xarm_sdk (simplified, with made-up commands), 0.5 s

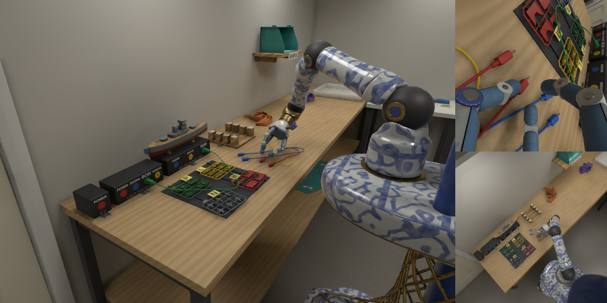R 508 -135 45, 15 81 -57, 91 12 40, 30, tips 0 -23 147, 19 11 146, -20 11 146. Base. Camera 51 842 514, 50 -76 -41, -84 -55 0
arm.set_servo_cartesian([508.4, -135.2, 44.8, 144.8, -46.0, 124.3])
arm.set_gripper_position(177)
arm.move_thumb(0.0, -23.0, 146.7)
arm.move_index(19.4, 10.9, 146.4)
arm.move_middle(-20.3, 11.2, 146.3)
base.move(0.0, 0.0, 0.0)

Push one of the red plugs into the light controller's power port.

arm.set_servo_cartesian([509.3, -117.7, 20.5, 145.2, -45.9, 123.2])
arm.set_gripper_position(121)
arm.move_thumb(0.0, -18.0, 146.7)
arm.move_index(15.4, 8.9, 146.4)
arm.move_middle(-16.3, 9.2, 146.3)
base.move(0.1, 0.0, 0.0)
